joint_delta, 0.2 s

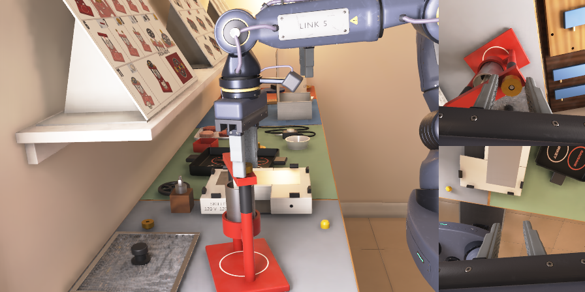R joints -5 7 11 77 -21 101 -2, 401 -247 319, 0 0 -100, 26 -97 0, 32. L joints -26 28 -32 67 -6 88 160, 517 244 235, 0 0 -100, 31 95 0, 40. Torso joints 478. Base. Camera 430 1012 500, 16 -95 -28, -99 -15 -7

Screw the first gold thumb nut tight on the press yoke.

L500501500500500500501481 B500500500
